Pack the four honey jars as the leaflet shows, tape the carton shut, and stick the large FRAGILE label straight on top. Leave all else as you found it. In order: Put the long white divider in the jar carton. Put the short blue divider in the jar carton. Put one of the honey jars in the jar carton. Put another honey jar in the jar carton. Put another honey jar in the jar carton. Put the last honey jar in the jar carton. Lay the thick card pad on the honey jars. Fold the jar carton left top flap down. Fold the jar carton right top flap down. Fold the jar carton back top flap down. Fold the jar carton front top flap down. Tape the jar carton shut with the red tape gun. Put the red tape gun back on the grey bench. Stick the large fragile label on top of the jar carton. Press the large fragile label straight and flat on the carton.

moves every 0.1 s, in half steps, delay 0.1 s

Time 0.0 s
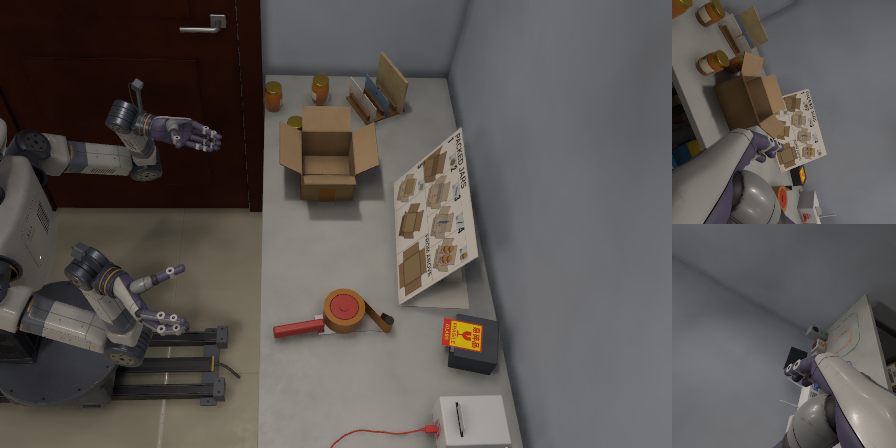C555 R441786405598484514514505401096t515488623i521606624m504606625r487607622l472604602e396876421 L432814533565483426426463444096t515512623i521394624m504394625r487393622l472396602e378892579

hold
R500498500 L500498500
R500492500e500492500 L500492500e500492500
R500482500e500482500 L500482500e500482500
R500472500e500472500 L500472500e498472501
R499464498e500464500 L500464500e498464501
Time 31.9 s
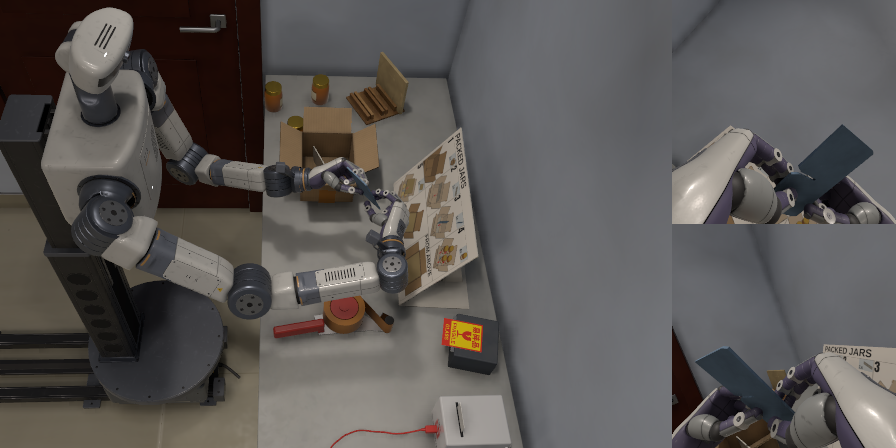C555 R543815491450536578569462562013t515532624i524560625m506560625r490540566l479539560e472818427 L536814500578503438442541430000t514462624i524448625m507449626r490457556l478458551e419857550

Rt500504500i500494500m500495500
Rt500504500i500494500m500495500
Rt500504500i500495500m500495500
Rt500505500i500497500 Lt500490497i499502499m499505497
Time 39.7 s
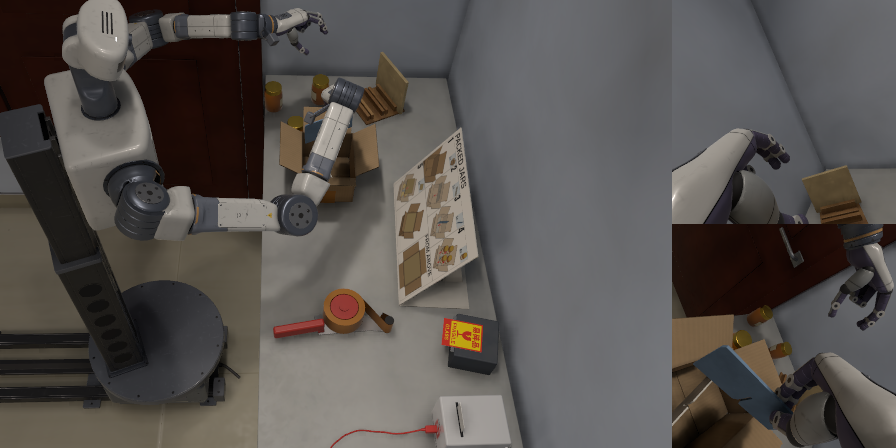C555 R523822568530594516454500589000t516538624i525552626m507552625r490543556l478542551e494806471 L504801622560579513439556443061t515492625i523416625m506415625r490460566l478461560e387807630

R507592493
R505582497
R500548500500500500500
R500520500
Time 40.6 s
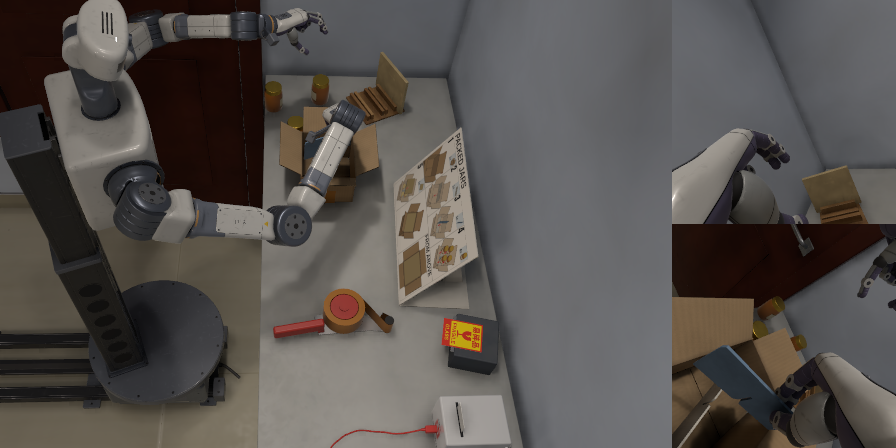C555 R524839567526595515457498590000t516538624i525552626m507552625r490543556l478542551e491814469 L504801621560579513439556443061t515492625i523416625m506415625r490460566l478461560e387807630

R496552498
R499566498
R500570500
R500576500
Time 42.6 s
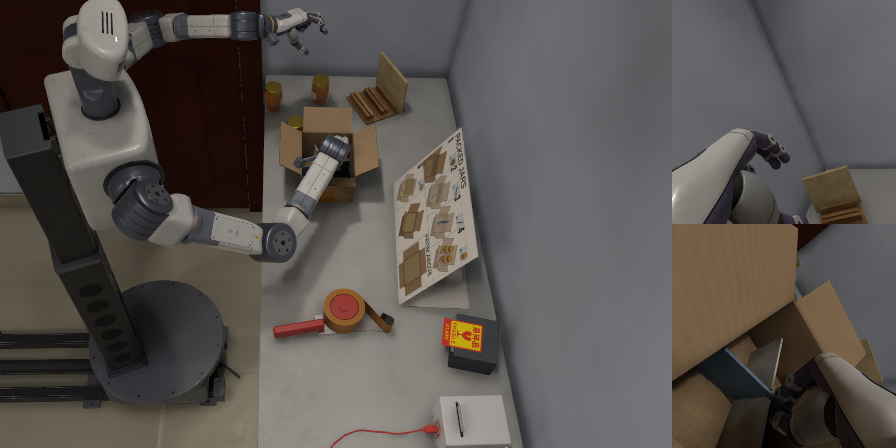C555 R525870565529596507483498599000t516538624i525552626m507552625r490543556l478542551e481829466 L504801621560579513439556443061t515492625i523416625m506415625r490460566l478461560e387807630

R503500493500538500500
R503500493500536500500
R503500493499536498500
R503500493499536498500
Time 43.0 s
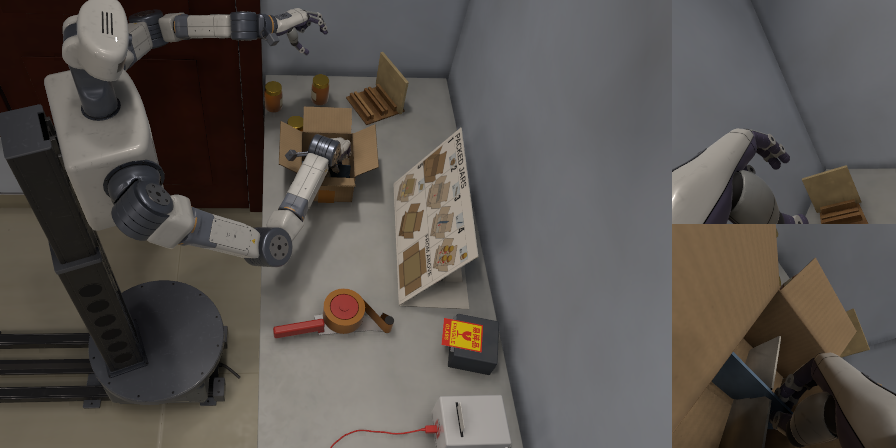C555 R525870564529596499508498600000t516538624i525552626m507552625r490543556l478542551e479832465 L504801621560579513439556443061t515492625i523416625m506415625r490460566l478461560e387807630

R501502494500532500500
R500500497500524500500
R501500502500506500500
R501500504500484500500
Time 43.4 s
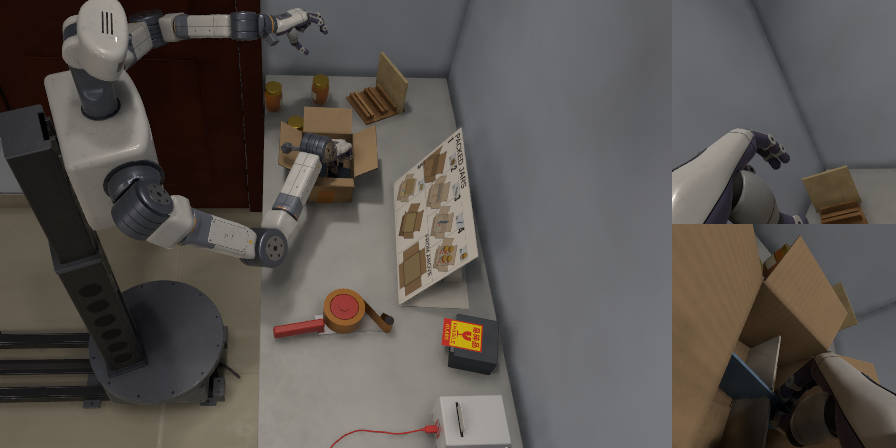C555 R526870562529596493530498595000t516538624i525552626m507552625r490543556l478542551e476834467 L504801621560579513439556443061t515492625i523416625m506415625r490460566l478461560e387807630

R502502506500470500500
R503502508500464500500
R501502509500468500500
R500504507500474500500e516484498
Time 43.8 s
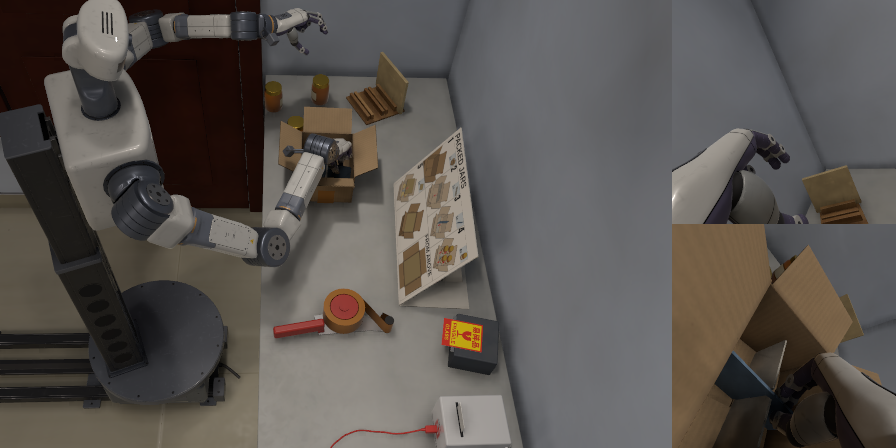C555 R526870564529596498511499599000t516538624i525552626m507552625r490543556l478542551e479832466 L504801621560579513439556443061t515492625i523416625m506415625r490460566l478461560e387807630

R501506504500484500500
hold
R500502500
hold
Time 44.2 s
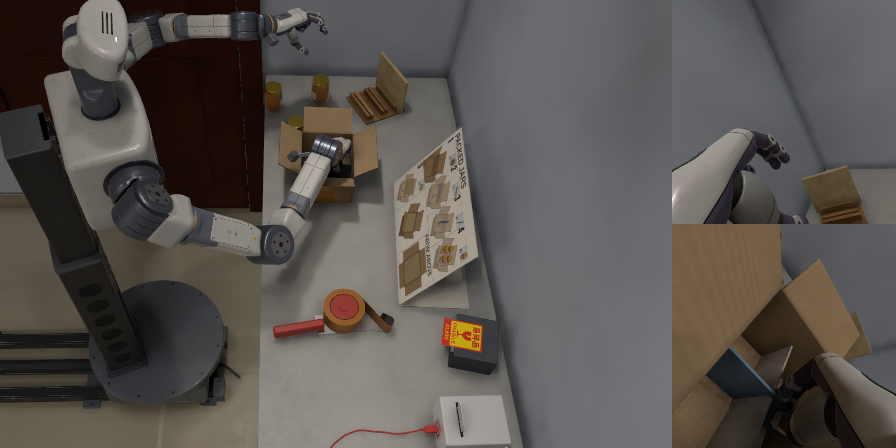C555 R526871565530596501502499600000t516538624i525552626m507552625r490543556l478542551e480830466 L504801621560579513439556443061t515492625i523416625m506415625r490460566l478461560e387807630

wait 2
Rt502509497i499496498m499496498
Rt501503499i500499499m500499499
Rt500499500i500501500m500501500
Rt500497500i500503500m500503500
Rt500495500i500505500m500505500
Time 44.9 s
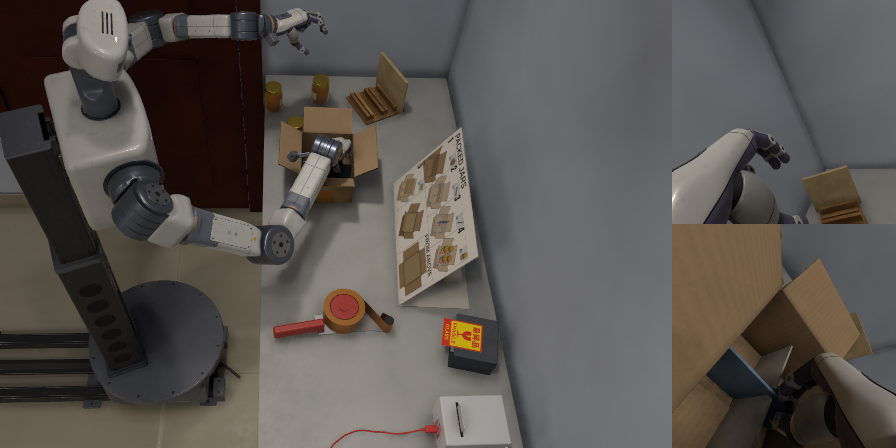C555 R526871565530596501502499600001t516537624i525553626m507553625r490543556l478542551e480830466 L504801621560579513439556443061t515492625i523416625m506415625r490460566l478461560e387807630

Rt500484500i499518500m500517500r500498504l500498504
Rt499488500i500514500m500515500r500499504l500499503
Rt499492500i499511500m499510500r500498507l501498506
Rl501499503
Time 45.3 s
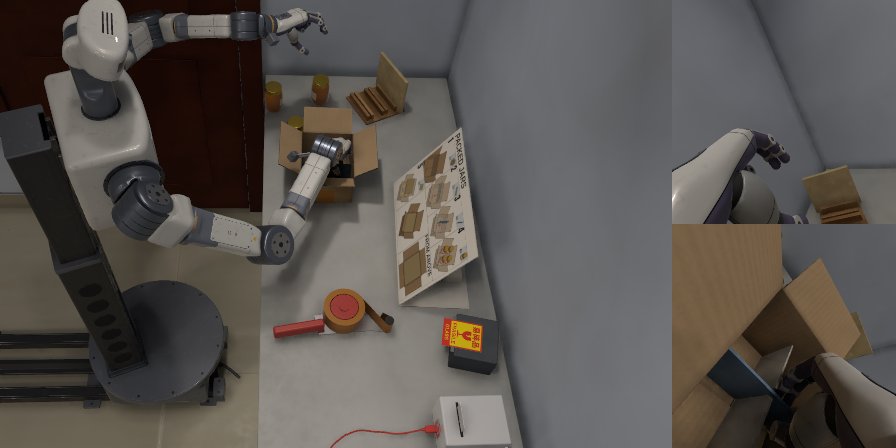C555 R526871565529596501502499600026t516526624i524566626m507567625r490541559l478540553e480830466 L504801621560579513439556443061t515492625i523416625m506415625r490460566l478461560e387807630

Ri499501500r500500504l500500502
R500498500r500500502l500500502 L497498500
R500484500r500500502 L488486496502504503500
R500468500 L475470496504510509500
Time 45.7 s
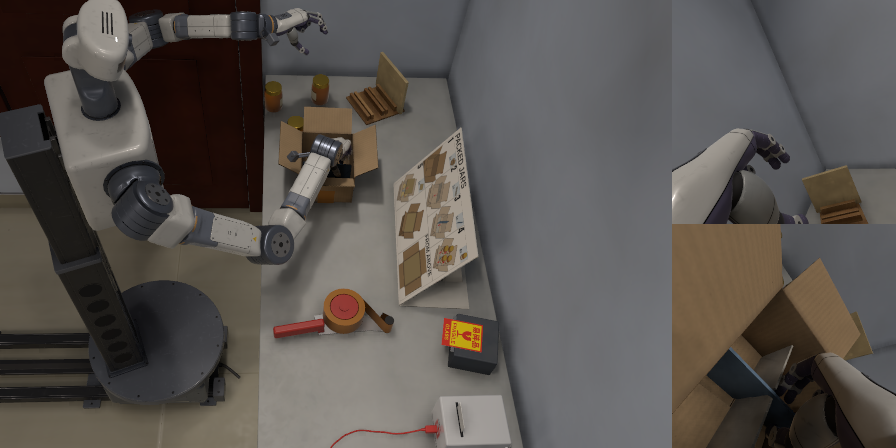C555 R526871565529596501502499600030t515524624i524570626m506569625r490541564l478540557e480830466 L504801621560579513439556443061t515492625i523416625m506415625r490460566l478461560e387807630

R500452500r500500502l501500502 L457444494508520514500
R500444500 L444430498509526520500
R500428500 L453434521512530524500
R500418500 L475456545513530525500
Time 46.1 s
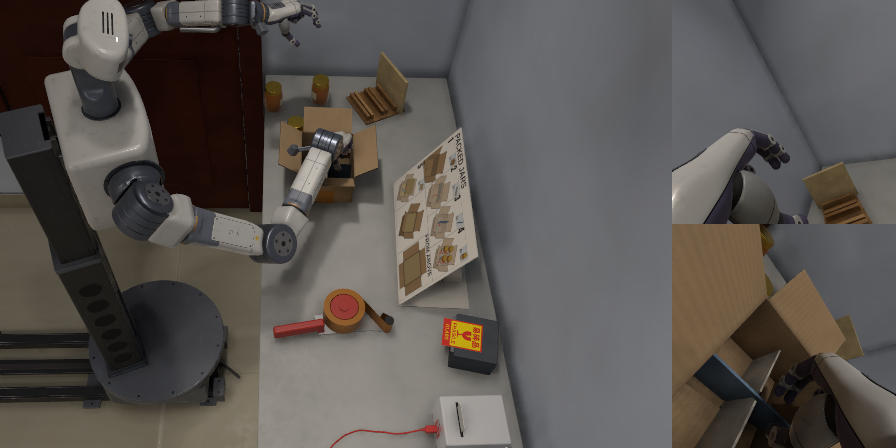C555 R526863565530596501502499600030t515524624i524570626m506569625r490541566l479539559e482828466 L497793621554583511429552453061t515492625i523416625m506415625r490460566l478461560e382798634

R500408500 L504500561512532524500
R500410497 L524542562510532525500
R498422480502502503500 L534576555510530525500
R495440455506506508500 L534592545513530525500
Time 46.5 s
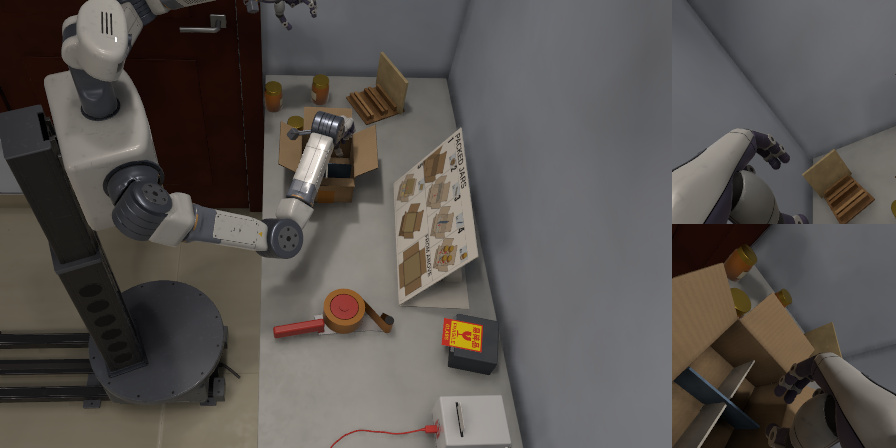C555 R526846564530595501502498600030t515524624i524570626m506569625r490541566l479539559e486823467 L495791630542591508413542473061t515492625i523416625m506415625r490460566l478461560e380792635

R491464421511510512500 L534602535515530524500
R487480399515512514500 L535606529515530524500
R485490386516514516500 L535608525513530522500
R485492386514516517500 L533608526513530522500
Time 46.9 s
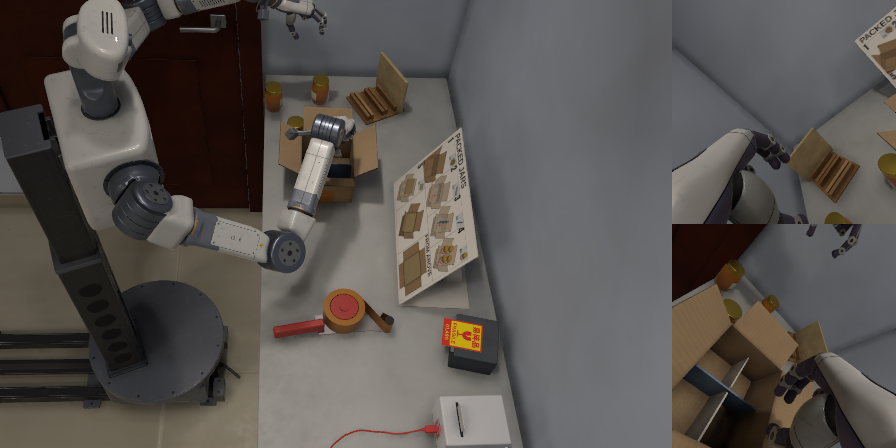C555 R524838552524597506508492599030t515524624i524570626m506569625r490541566l479539559e487825455 L501810638528596508404528495061t515492625i523416625m506415625r490460566l478461560e386795634

R485492386514516517500 L532610529513530525500
R484492387515516518500 L532610529513530525500
R484492384517514517500 L533608526513530525500
R484492384517514517500 L532604524513528522500e573510468
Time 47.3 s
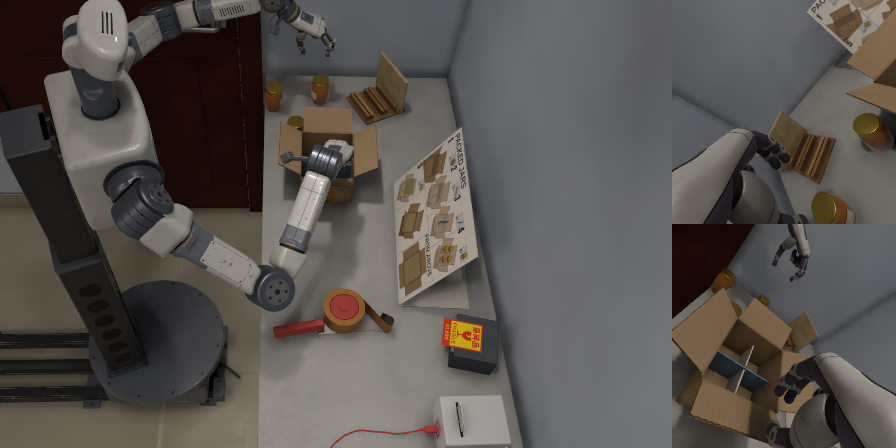C555 R520836530514598514520483597030t515524624i524570626m506569625r490541566l479539559e481830433 L507831643514598512402512516061t515492625i523416625m506415625r490460566l478461560e398800630

R484492384516514516500 L522596521510520515500
R484492387514516517500 L513582518
R482492385514516517500 L504554512
R482492388516516516500
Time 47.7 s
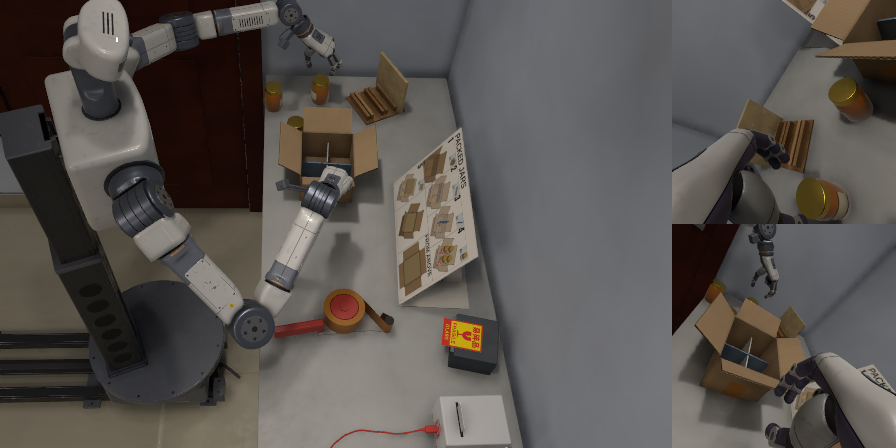C555 R517834508506597524531475592030t515524624i524570626m506569625r490541566l479539559e471830411 L512850648505599516405500530061t515492625i523416625m506415625r490460566l478461560e410803624

R482492385516514516500 L498502501
R484492384517514517500
R484492384515514518500e410476424
R485494393514514517500
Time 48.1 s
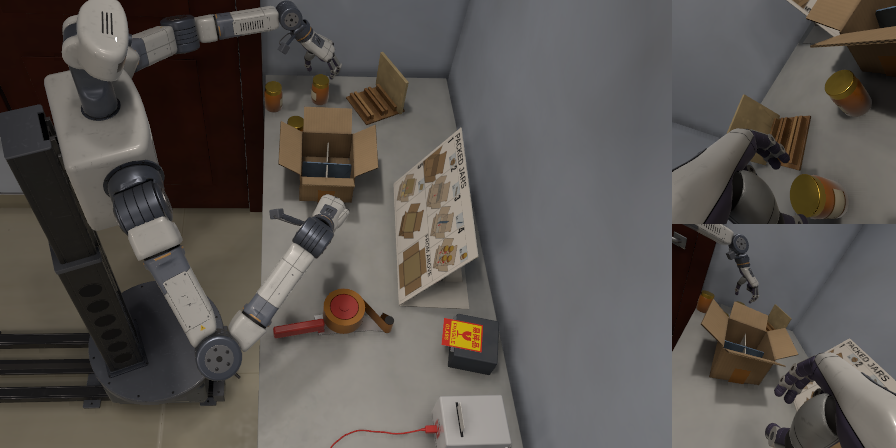C555 R513832486499594535543469585030t515524624i524570626m506569625r490541566l479539559e456825390 L512853648505598517405500530061t515492625i523416625m506415625r490460566l478461560e410804624

R489498429
R495500469503504505500
hold
hold
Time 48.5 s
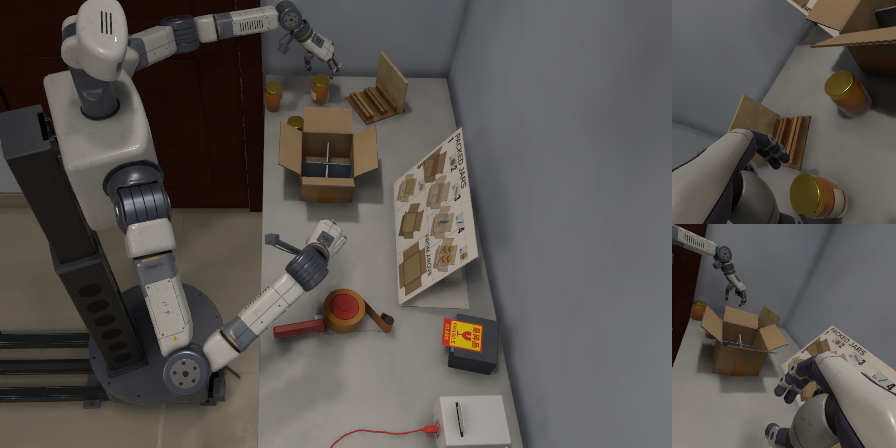C555 R511831471494591542551467579030t515524624i524570626m506569625r490541566l479539559e443823383 L511853648505598517405500530061t515492625i523416625m506415625r490460566l478461560e410804624

hold
hold
hold
L500498500
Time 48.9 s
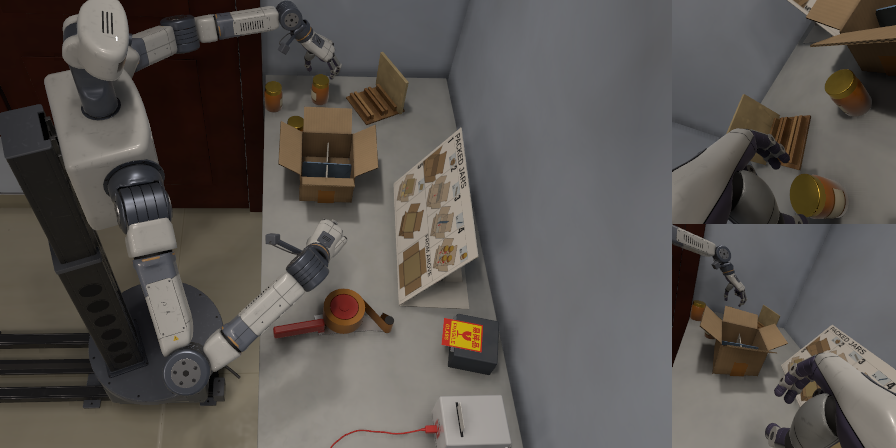C555 R511831471494591542551467579030t515524624i524570626m506569625r490541566l479539559e443823383 L512853648505598517405500530061t515492625i523416625m506415625r490460566l478461560e410804624

hold
hold
L501518502
L502536503
L502548503
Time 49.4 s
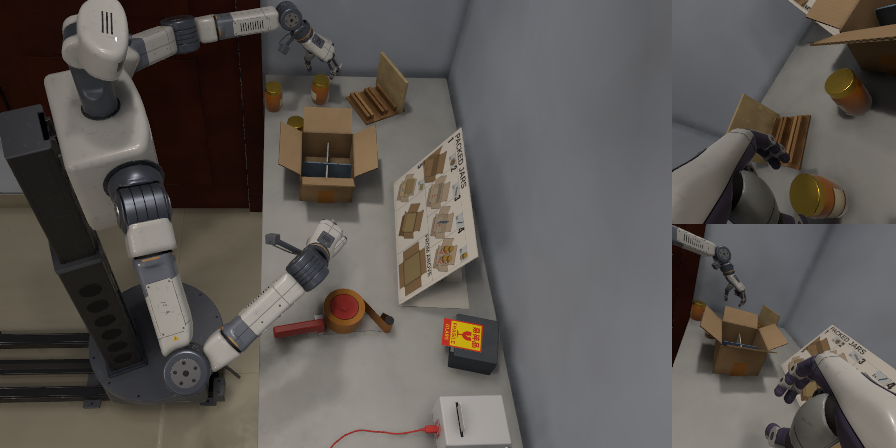C555 R511831471494591541551467579030t515524624i524570626m506569625r490541566l479539559e443823383 L512854648505598517405500530061t515492625i523416625m506415625r490460566l478461560e410804624

L503544505
L502542506
L502538506
L501524504
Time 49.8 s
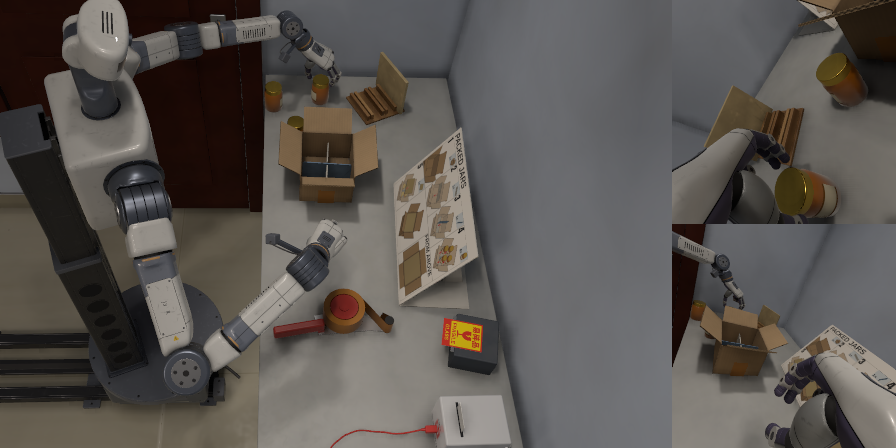C555 R511831471494591541551467579030t515524624i524570626m506569625r490541566l479539559e443823383 L512863650505598517405500530061t515492625i523416625m506415625r490460566l478461560e412807621

L501510502
hold
hold
hold
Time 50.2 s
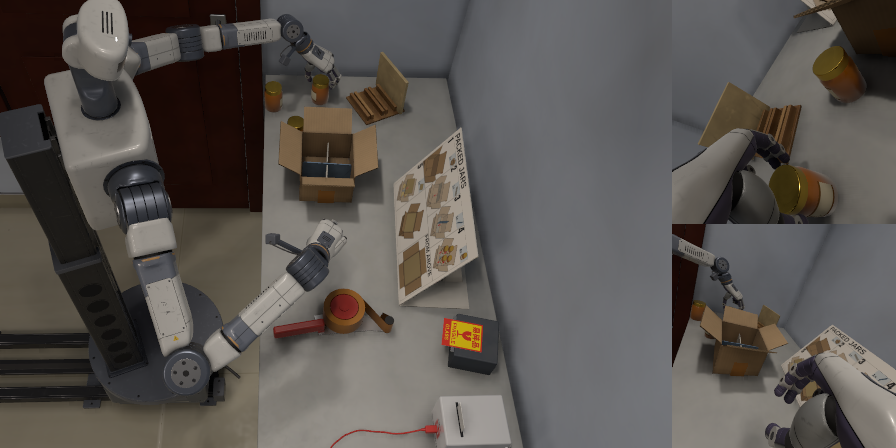C555 R511831471494591541551467579030t515524624i524570626m506569625r490541566l479539559e443823383 L512865650505598517405500530061t515492625i523416625m506415625r490460566l478461560e413808620

Lt500497500i500505500m500505500
hold
Li500505500m500505500
Lt500497500i500505500m500505500
Lt500496500i500505500m500505500
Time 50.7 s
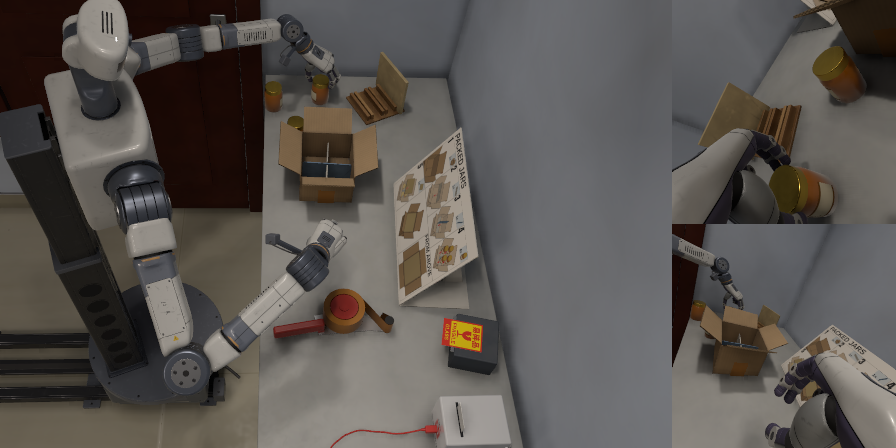C555 R511831471494591541551467579030t515524624i524570626m506569625r490541566l479539559e443823383 L512865650505598517405500530054t515489625i523420625m506420626r490460566l478461560e413808620

Li500505500m500505500
Lt500500499i501500500m500501499
Lt501489498i500504499m500505498r500500499l501500499
Lt501478496i499509498m500510497r500500497l501500497
Lt502471494i498514497m500514496
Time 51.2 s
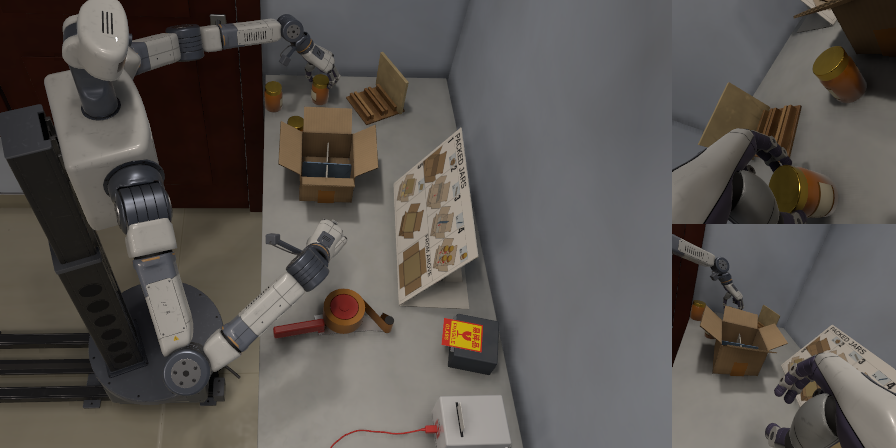C555 R511831471494591541551467579030t515524624i524570626m506569625r490541566l479539559e443824383 L512865650505598517405500530048t515487624i524424625m506423625r490460565l479461559e413808620

L500484500r500500497
L500462500t502471494i499515498m500516496r500500497l501500497
L501438502
L500426500r500500497
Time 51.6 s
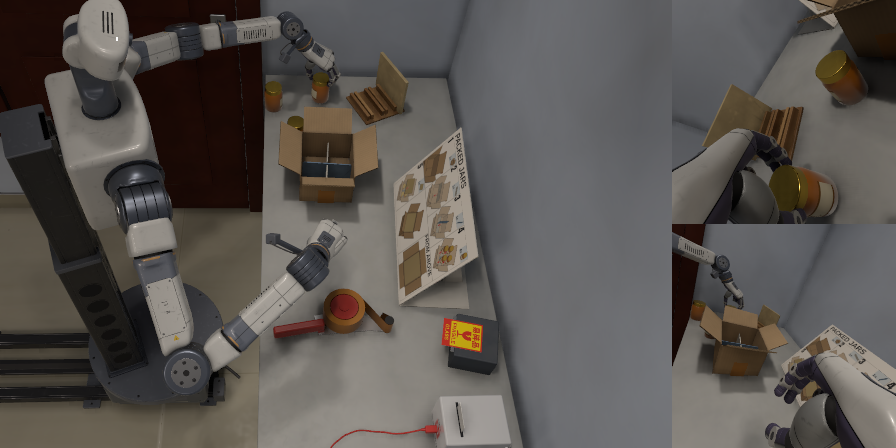C555 R511831472494591541551467579030t515524624i524570626m506569625r490541566l479539559e443824383 L512862650505598517405500530046t516486624i524425625m507424625r490460561l479461556e413808621

L499426496i498514497r500500497l500500498
L502428489
L504432475500506500500t502470493r500499498l500500498e495472513
L509430457500514500500
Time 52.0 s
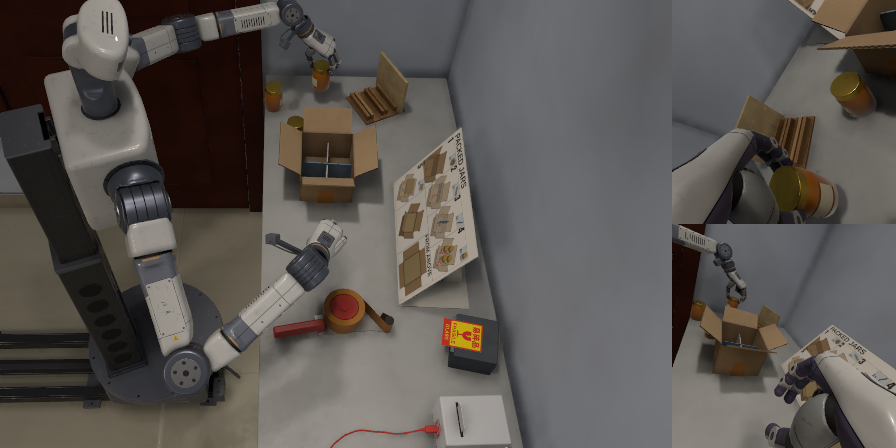C555 R511831471494591541551467579030t515524624i524570626m506569625r490541566l479539559e443823383 L512848649505598517405500530046t516486624i524426625m507425625r491460559l479461553e411803624

L509428437500520500500
L515428421498524501500r499499499l500499499
L515430411498526501500
L517430410500528500500
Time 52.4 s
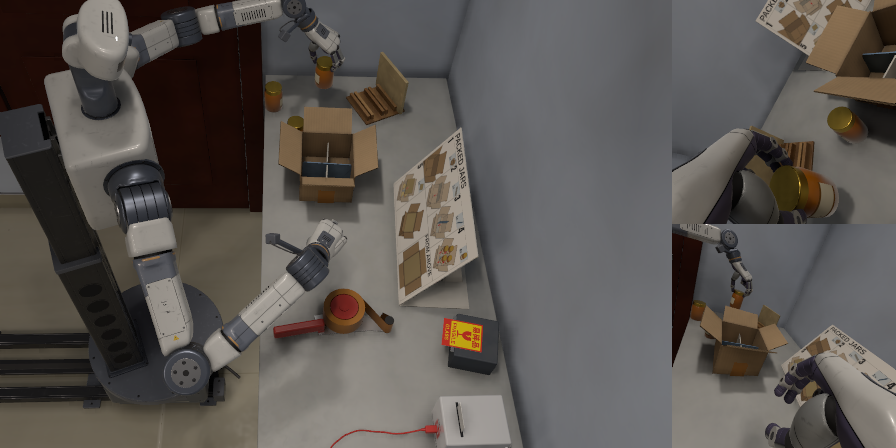C555 R511831471494591541551467579030t515524624i524570626m506569625r490541566l479539559e443823383 L515833634508598516411500545046t516486624i524426625m507425625r490459557l479460552e413798625

L516436408500526500500r500499499l500499499
L517442407500526500500
L518454404498526501500e534482486
L520464403500528500500r500499499l500499500
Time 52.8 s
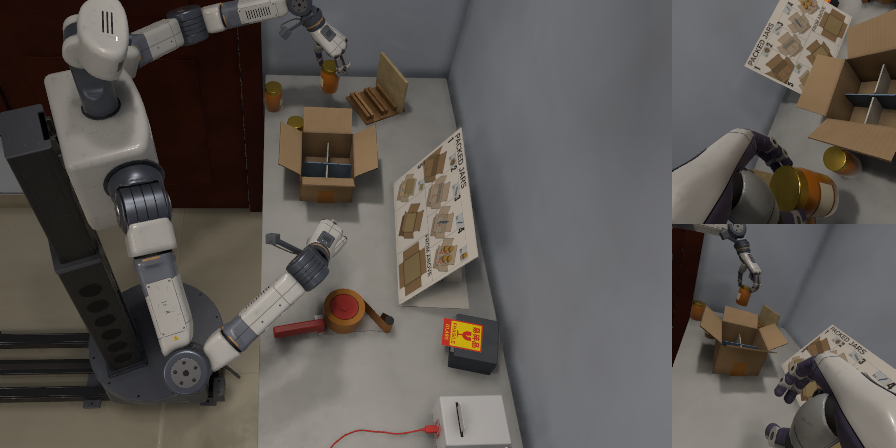C555 R511831471494591541551467579030t515524624i524570626m506569625r490541566l479539559e443823383 L518823619510598514419500558046t516486624i524426625m507425625r490458556l478459551e416796623

L518478401500526500500
R500500500 L518490397500526500500
L518502394498526501500
L520510393497526500500
